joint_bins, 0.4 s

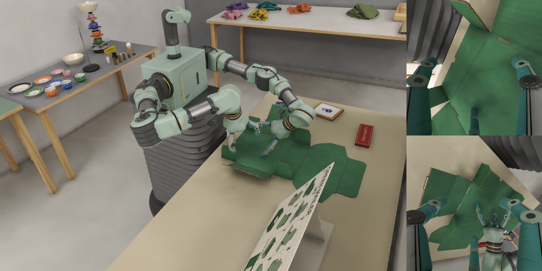R joints 102 52 -88 107 -94 97 116, 452 -184 181, -4 39 -92, -1 92 39, 107, tips 0 -64 147, 52 30 147, -52 30 147. L joints 86 -3 -102 38 -113 147 45, 466 12 45, -70 0 -72, 35 87 -35, 142, tips 0 82 147, 71 -41 147, -71 -41 146. Torso joints 252. Base. Camera 904 -1035 878, -49 66 -58, 84 54 -8

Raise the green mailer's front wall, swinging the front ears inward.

103 154 146 146 161 100 122 142 128 136 128 119 122 128 137 122 128 128 128 128 128 128 128 128 255 128 128 128 128 128 128 128 128 128 128 128 128 128
